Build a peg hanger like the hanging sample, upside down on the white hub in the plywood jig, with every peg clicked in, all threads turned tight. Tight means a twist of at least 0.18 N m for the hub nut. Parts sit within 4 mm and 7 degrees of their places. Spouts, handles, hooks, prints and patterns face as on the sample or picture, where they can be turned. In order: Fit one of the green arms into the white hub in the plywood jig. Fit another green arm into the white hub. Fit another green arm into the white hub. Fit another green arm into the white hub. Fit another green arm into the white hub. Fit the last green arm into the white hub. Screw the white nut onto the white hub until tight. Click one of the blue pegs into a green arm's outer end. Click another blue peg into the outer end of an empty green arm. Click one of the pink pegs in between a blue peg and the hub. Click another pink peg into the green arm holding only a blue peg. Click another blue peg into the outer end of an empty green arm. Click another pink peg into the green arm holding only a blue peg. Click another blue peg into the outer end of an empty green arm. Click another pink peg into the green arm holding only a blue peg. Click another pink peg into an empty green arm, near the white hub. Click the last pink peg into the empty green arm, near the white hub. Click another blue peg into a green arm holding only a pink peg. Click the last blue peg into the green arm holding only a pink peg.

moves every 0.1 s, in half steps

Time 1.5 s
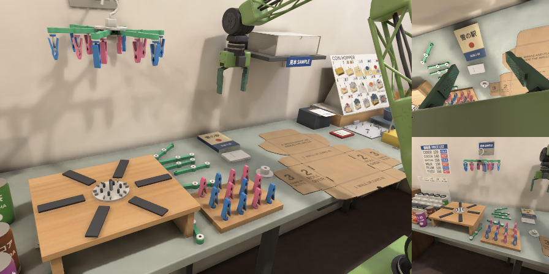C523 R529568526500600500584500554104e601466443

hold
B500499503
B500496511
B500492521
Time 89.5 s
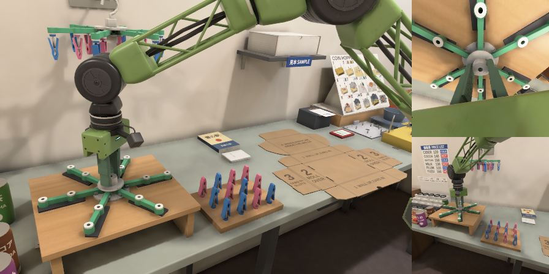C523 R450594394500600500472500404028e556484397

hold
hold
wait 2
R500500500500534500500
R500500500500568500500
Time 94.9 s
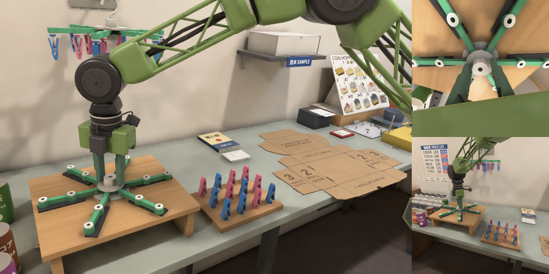C523 R450594394500600500598500481039e556484397

R500500500500416500500
R500500500500416500500
R500500500500416500500
R500500500500416500500
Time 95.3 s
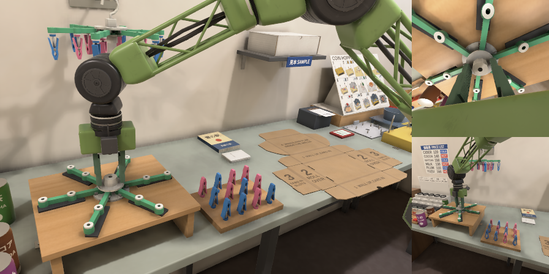C523 R450594394500600500590500543039e556484397

R500500500500416500500
R500500500500416500500
R500500500500416500500
R500500500500416500500
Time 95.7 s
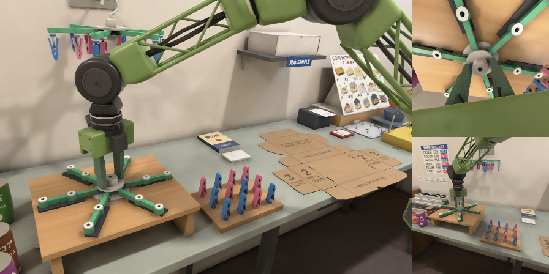C523 R450594394500600500548500588039e556484397

R500500500500416500500
R500500500500416500500
R500500500500418500500
R500500500500418500500
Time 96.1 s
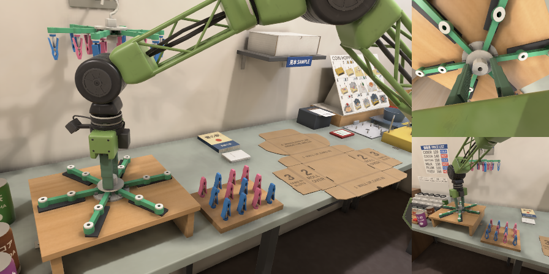C523 R450594394500600500488500599039e556484397

R500500500500416500500
R500500500500416500500
R500500500500416500500
R500500500500416500500
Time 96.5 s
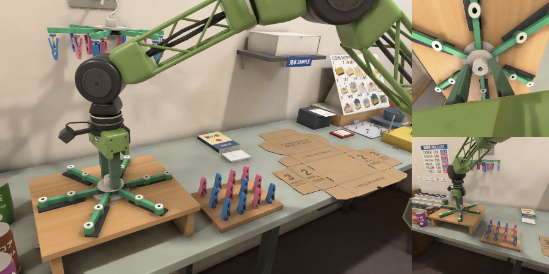C523 R450594394500600500432500573039e556484397

R500500500500416500500
R500500500500416500500
R500500500500416500500
R500500500500416500500
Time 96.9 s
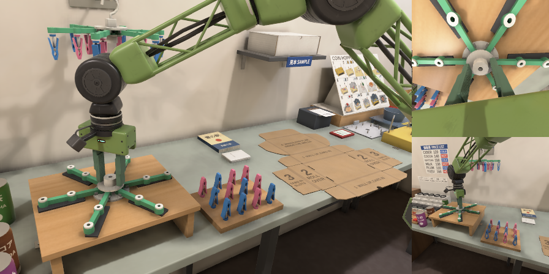C523 R450594394500600500402500519039e556484397

R500500500500416500500
R500500500500416500500
R500500500500416500500
R500500500500416500500
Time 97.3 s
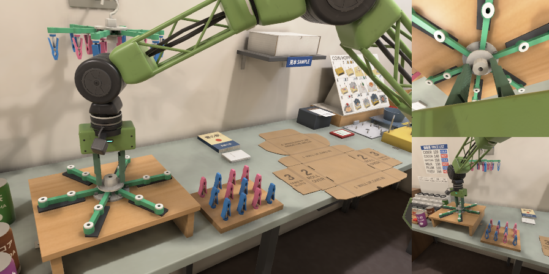C523 R450594394500600500409500458039e556484397

R500500500500416500500
R500500500500416500500
R500500500500416500500
R500500500500422500500
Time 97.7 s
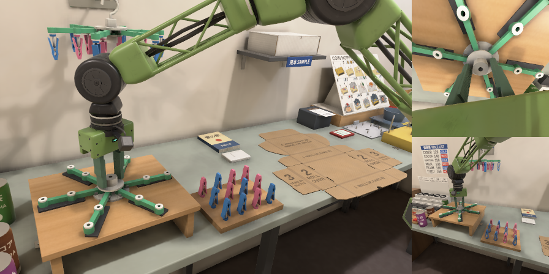C523 R450594394500600500452500412039e556484397

R500500500500452500500
R500500500500482500500
hold
R500500500500500500461
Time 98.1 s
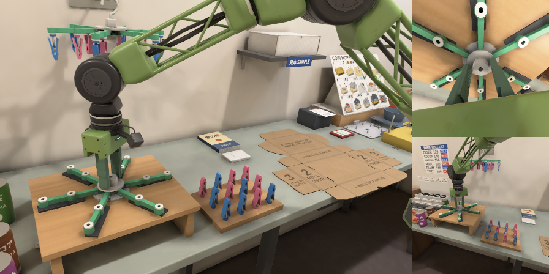C523 R450594394500600500472500404039e556484397

hold
hold
hold
hold
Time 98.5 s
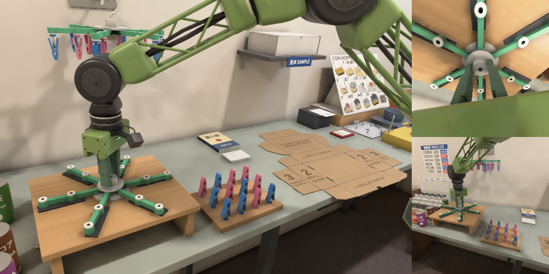C523 R450594394500600500472500404027e556484397

hold
hold
hold
R500500500500534500500
R500500500500570500500
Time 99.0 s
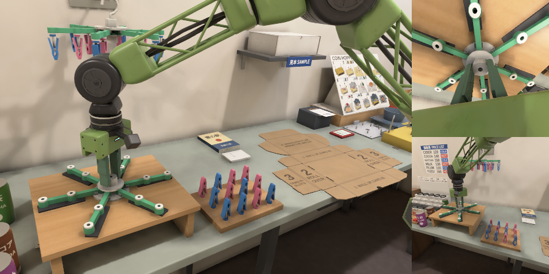C523 R450594394500600500456500410027e556484397

R500500500500582500500
R500500500500582500500
R500500500500582500500
R500500500500582500500
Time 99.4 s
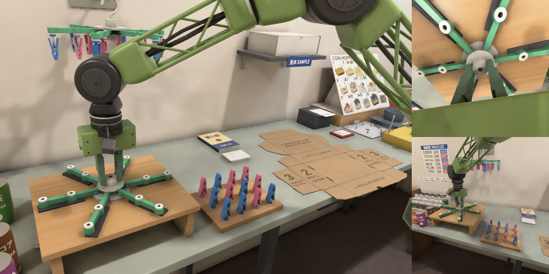C523 R450594394500600500412500452027e556484397

R500500500500582500500
R500500500500582500500
R502500501500582500500
R502500501500582500500
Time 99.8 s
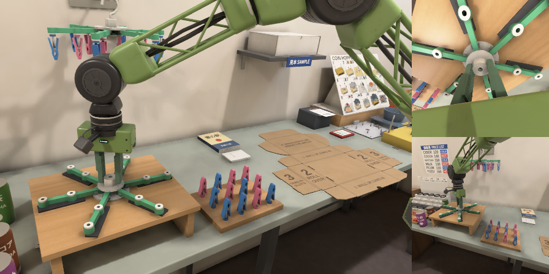C523 R450594394500600500401500511027e556484397

R502500501500582500500
R500500500501582498500
R500500500501582498500
R502500501501582498500
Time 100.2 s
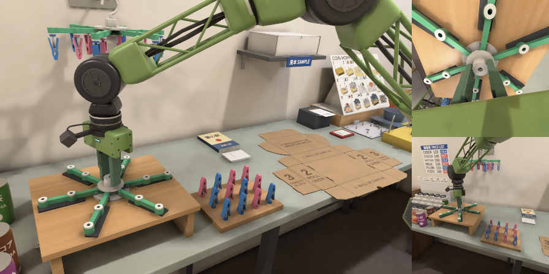C523 R450594394500600500425500566027e555484397

R502500501500582500500
R502500501500582500500
R502500501501582498500
R502500501501582498500
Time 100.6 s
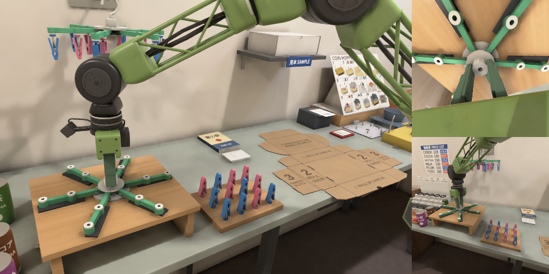C523 R450595394500600500477500597027e556484397

R500500500501582498500
R500500500500584500500
R500500500500584500500
R502500501500582500500
